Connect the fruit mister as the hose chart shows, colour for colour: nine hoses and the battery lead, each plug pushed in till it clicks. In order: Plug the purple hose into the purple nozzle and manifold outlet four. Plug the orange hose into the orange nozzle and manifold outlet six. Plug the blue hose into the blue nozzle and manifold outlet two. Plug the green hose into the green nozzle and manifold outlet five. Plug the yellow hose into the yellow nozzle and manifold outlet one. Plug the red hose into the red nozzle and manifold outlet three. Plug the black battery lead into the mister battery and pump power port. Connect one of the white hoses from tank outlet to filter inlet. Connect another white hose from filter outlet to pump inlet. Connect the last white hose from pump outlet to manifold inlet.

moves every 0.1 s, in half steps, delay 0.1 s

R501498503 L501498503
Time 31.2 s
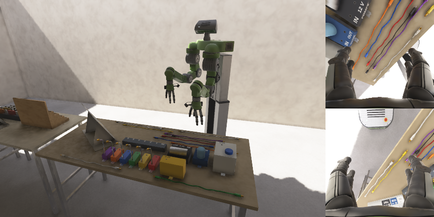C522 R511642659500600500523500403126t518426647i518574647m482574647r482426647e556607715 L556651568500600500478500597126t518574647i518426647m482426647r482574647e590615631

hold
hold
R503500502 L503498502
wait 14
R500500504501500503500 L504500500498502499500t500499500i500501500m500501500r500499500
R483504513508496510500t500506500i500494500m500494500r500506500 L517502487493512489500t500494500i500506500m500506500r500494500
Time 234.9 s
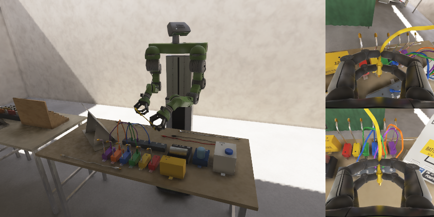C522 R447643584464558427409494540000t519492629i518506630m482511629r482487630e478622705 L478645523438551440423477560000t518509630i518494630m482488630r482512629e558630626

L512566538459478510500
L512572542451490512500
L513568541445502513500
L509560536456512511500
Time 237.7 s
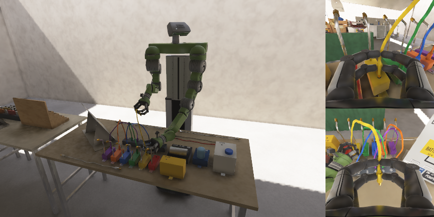C522 R447643584464558427409494540000t519492629i518506630m482511629r482487630e478622705 L462683519431503428428500569000t518509630i518494630m482488629r482512629e545636613

L502516501
L502520501m500527480
L503522502
L503520502
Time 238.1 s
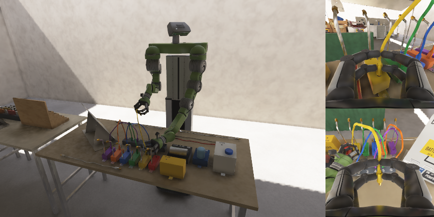C522 R447643585464558427409494540000t519492629i518506630m482511629r482487630e478622705 L462684518431502428428500569000t518509630i518494630m482488629r482512629e543636611

L503524502
L503526502504500498500
L503528502r500474481
L504528505
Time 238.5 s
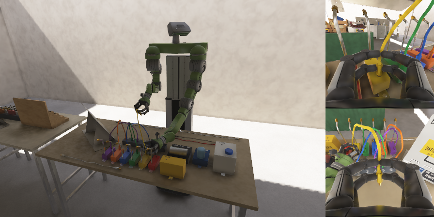C522 R447643585464558427409494540000t519492629i518506630m482511629r482487630e478622705 L462685518431503428428500569000t518509631i518494630m482488629r482512629e543635610

L504530505t501481485
hold
hold
Lm500527481
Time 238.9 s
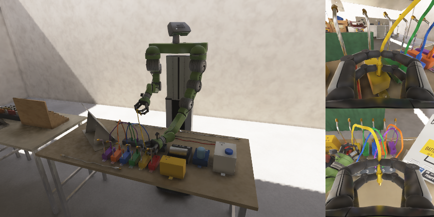C522 R447643585464558427409494540000t519492629i518506630m482511629r482487630e478622705 L462685518431503428428500569000t518509630i518494630m482488629r482512629e543635610

L506530506500500496500
L506532506500500493500
L508534507
L508534507503502499500
L508536507505500503500
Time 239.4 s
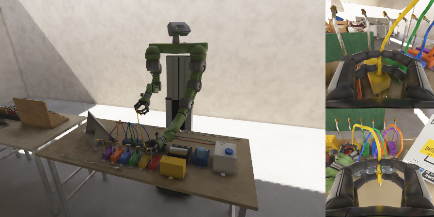C522 R447643585464558427409494540000t519492629i518506630m482511629r482487630e478622705 L462685518431503428428502569000t518509630i518494630m482488629r482512629e543635610

L508536507505500503500
L508536507
L509538508502500497500
L509538508501500494500
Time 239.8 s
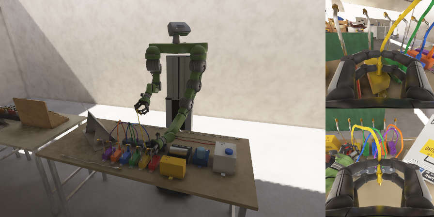C522 R447643585464558427409494540000t519491629i518506630m482511629r482487630e478622705 L462685518431502428428499569000t518509630i518494630m482488629r482512629e542635609

hold
hold
L508532507
hold
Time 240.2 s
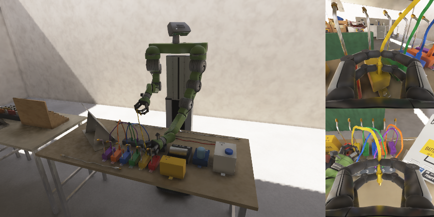C522 R447643585464558427409494540000t519491629i518506630m482511629r482487630e478622705 L463686519431502428428500569000t518509630i518494630m482488629r482512629e542635609

L508534507
L508536507
hold
hold
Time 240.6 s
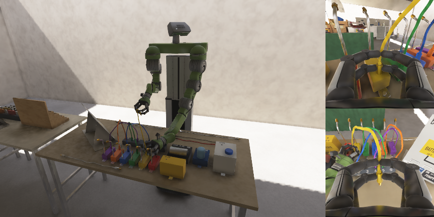C522 R447643585464558427409494540000t519491629i518506630m482511629r482487630e478622705 L463686519431502428428500569000t518509630i518494630m482488629r482512629e542635609

L508534507
L508530507t500484488i500523482m500524484r500477484
L508524507t500494494i500510492m500513493r500488493
Lt500504499i500494500m500500499r500501500
L509522508t500507500i500489501m500496501r500505501
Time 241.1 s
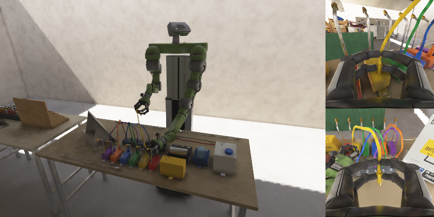C522 R447643585464558427409494540000t519491629i518506630m482511629r482487630e478622705 L463686519431503428428500569000t518510630i518494629m482488630r482512629e543636610

L513504513t500507500i500488501m500495501r500505501
L516468517t500505501i500491501
L530446532i500497501
R504498505 L545442546t500500501m500500501r500500501
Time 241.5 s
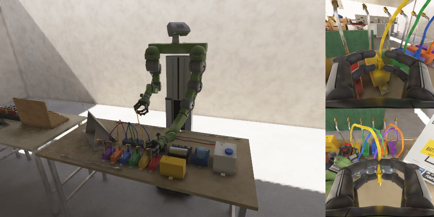C522 R447643584465559427408494540000t519491629i518506630m482511629r482487630e478622705 L465685521431505428428500569019t518517630i518482630m482483630r482517630e550639619

R503506502e499514495 L560460560t500499500i500501500
R504516493e496524488 L567482567t500502500i500498500m500498500r500502500
R519530481e484530483 L571502576496498502500t500504500i500496500m500496500r500504500
R536544472498498499500e475536483 L570510580490494505500t500504500e538514549
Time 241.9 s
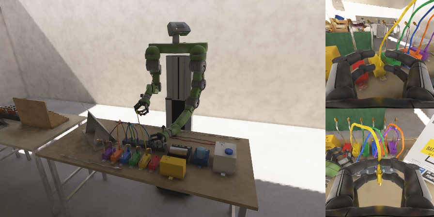C522 R448645583464558427409494540000t519491629i518506630m482511629r482487630e477626703 L477678534431505428428500569020t518518631i518482631m482482631r482518631e564640636

R548548471490484494500 L568516588483488508500
R553544474478468489500 L566508587479480511500
R554544481464460490500e513498524 L569476575480472509500e562514559
R553536483449462492500 L572440551486466508500
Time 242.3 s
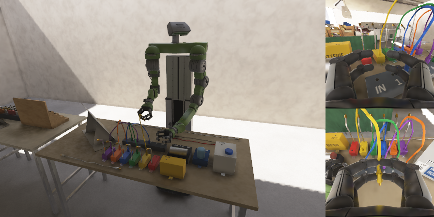C522 R458655577478552417404502526000t519491629i518506630m482511629r482487630e477630706 L491679551439494421421503561026t518521631i518479631m482479631r482521631e575641649

R546534486438474498500i500473478 L578438522497462505500
R543528487435486503500 L582454496503460502500
R541526487447496503500 L571470492508468498500
R527520491461504502500 L556478501511478497500e531476521
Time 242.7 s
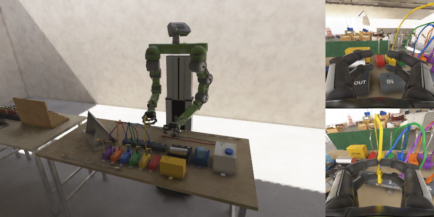C522 R467660573493519402401509508000t519491629i518506630m482511629r482487629e477633710 L506668555458491410409503542026t518521631i518479631m482479631r482521631e583637655

R516516493472510504500 L549480509511484497500
R518520494476510504500 L548484510511486497500
R524510491475512503500e470534461 L549476511511486497500
R534514486481522500500e463530438 L560470518511488497500e519490514
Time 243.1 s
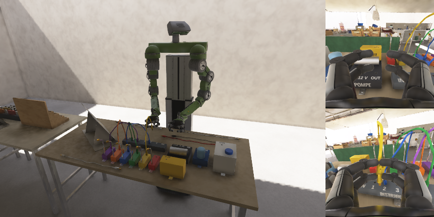C522 R472663571488494401401509511000t519491629i518506630m482511629r482487629e469636701 L518664556471500404404502529026t518521631i518479631m482479631r482521631e591630661

R543522479493534500500 L568464523510490499500e546476551
R543528475507542500500 L573462526508494498500e546472563
R542530469526546504500 L572464528e533472572
R531526460535540505500 L564464525e515476575
